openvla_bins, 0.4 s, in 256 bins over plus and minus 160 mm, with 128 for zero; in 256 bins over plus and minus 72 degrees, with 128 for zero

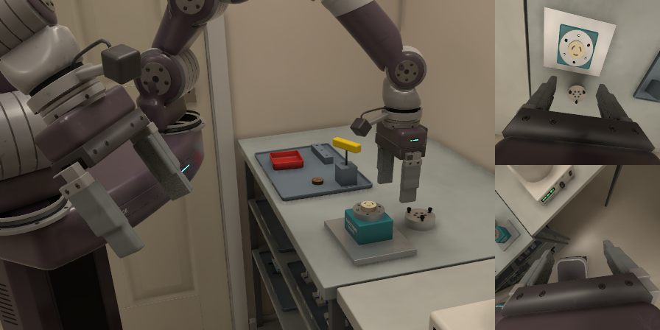R -94 47 488, 53 81 23, -33 45 -83, 94. L 280 39 918, 5 92 38, -22 -36 91, 76. Base. Camera 503, -7 -92 -38

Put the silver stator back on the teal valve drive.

128 128 128 128 128 128 255 168 146 154 127 121 125 206 128 128 128
